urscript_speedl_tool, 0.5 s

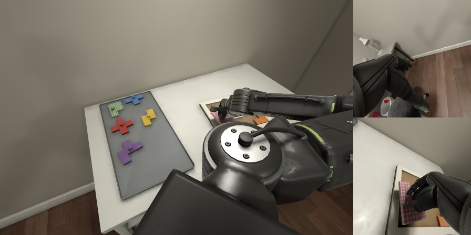R 182 486 475, -5 100 7, 11 -7 99, 8, tips 13 31 104, 19 53 105, 3 50 103, -8 34 55, -18 33 50. L -403 310 -328, 0 100 0, 87 0 -49, 81, tips 13 10 103, 18 -89 104, 3 -90 105, -11 -90 102, -24 -88 86. Base. Head -61 46. Camera 1366, 0 72 69, 100 0 0

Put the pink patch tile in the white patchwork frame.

speedl(in_tool([-0.019, 0.008, 0.030, 0.00, -0.02, 0.20]), a=5) # right
rq_move(255) # right
set_thumb([0.000, 0.000, 0.000]) # right
set_index([0.000, 0.000, 0.000]) # right
set_middle([0.000, 0.000, 0.000]) # right
set_ring([0.000, 0.000, 0.000]) # right
set_little([0.000, 0.000, 0.000]) # right
speedl(in_tool([0.000, 0.000, 0.000, 0.00, 0.00, 0.00]), a=5) # left
rq_move(0) # left
set_thumb([0.000, 0.000, 0.000]) # left
set_index([0.000, 0.000, 0.000]) # left
set_middle([0.000, 0.000, 0.000]) # left
set_ring([0.000, 0.000, 0.000]) # left
set_little([0.000, 0.000, 0.000]) # left
set_base([0.000, 0.000, 0.000])
set_head([0.00, 0.00])
